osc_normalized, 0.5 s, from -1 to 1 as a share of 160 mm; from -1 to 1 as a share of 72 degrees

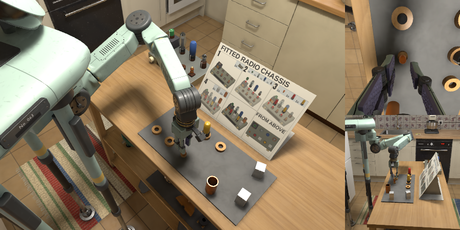R 323 -396 84, 0 0 -100, 92 -38 0, 27. Base. Camera -177 -581 908, 57 27 -77, 42 -91 0

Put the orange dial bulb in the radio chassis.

[-0.002, 0.000, -0.216, 0.000, 0.000, 0.000, 0.55, 0.000, 0.000, 0.000]
